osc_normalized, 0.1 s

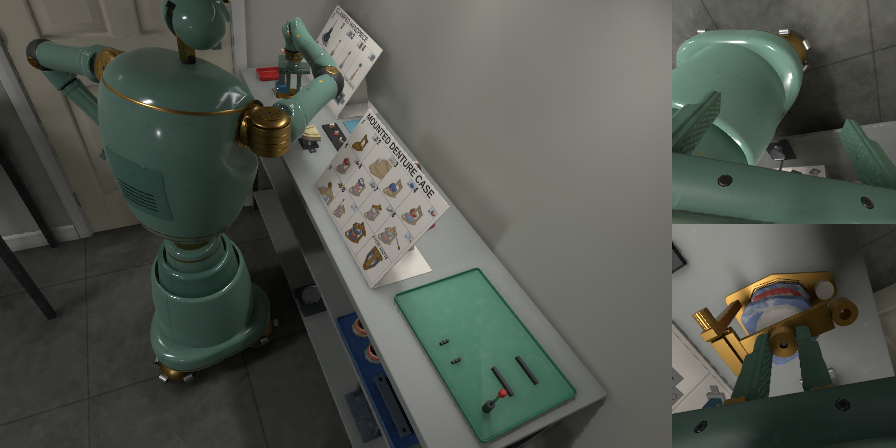R 582 -20 956, 1 -1 -100, -58 81 -1, 23. L 113 339 650, -8 -26 -96, 96 24 -15, 110. Base. Camera -638 -720 1744, 65 24 -72, 45 -88 11

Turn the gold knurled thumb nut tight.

[0.000, 0.000, 0.012, 0.000, 0.000, 0.028, 0.36, 0.000, 0.000, 0.000, 0.000, 0.000, 0.000, -1.00, 0.000, 0.000, 0.000]
